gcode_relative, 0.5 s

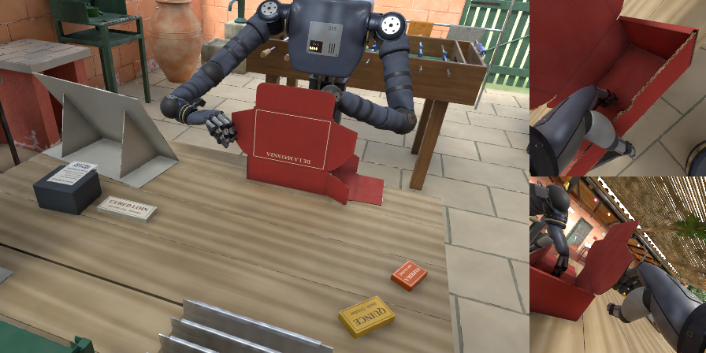R 634 -156 906, 17 71 -68, 16 67 73, 26, tips 15 26 125, 21 67 125, 4 67 125, -12 68 121, -27 70 109. L 477 65 805, -14 3 -99, -97 21 14, 93, tips 15 7 124, 21 -101 126, 4 -101 125, -12 -101 121, -28 -100 105. Base. Camera 1594 269 1422, -81 -26 -52, -33 94 5

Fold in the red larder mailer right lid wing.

T1 G91 G1 X-58.5 Y41.4 Z-0.9 A-0.4 B0.3 C-16.8 S26.0
T2 G91 G1 X0.0 Y0.0 Z0.0 A0.0 B0.0 C0.0 S91.4
